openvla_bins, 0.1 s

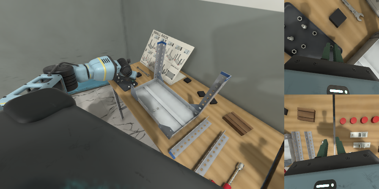R 533 205 272, 24 44 86, 72 51 -46, 26. L -75 -116 821, 18 25 95, 93 26 -25, 12. Base. Head 28 49. Camera 576, 0 -66 -75

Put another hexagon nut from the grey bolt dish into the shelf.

128 128 128 128 128 128 60 137 125 113 126 137 138 0 128 128 128 128 128
